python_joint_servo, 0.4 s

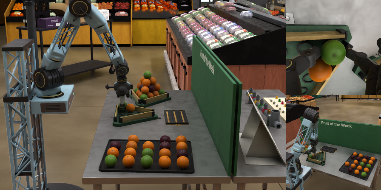R joints 42 27 50 138 -2 21 -81, 486 115 67, 1 34 -94, 4 94 34, 51, tips 0 -39 176, 30 97 176, 0 36 178, -30 95 176. Torso joints 486. Base. Camera 487 -2325 845, 5 96 -28, 100 -5 -1
arm.servo_j([0.725, 0.480, 0.879, 2.411, -0.041, 0.366, -1.407])
arm.gripper.move(0.051)
arm.move_thumb(0.000, -0.039, 0.176)
arm.move_index(0.030, 0.097, 0.176)
arm.move_middle(0.000, 0.036, 0.178)
arm.move_ring(-0.030, 0.095, 0.176)
torso.move(0.486)
base.move(0.000, 0.000, 0.000)

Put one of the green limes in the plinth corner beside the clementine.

arm.servo_j([0.711, 0.487, 0.865, 2.411, -0.049, 0.356, -1.402])
arm.gripper.move(0.036)
arm.move_thumb(0.000, -0.033, 0.175)
arm.move_middle(0.000, 0.026, 0.176)
arm.move_ring(-0.030, 0.095, 0.177)
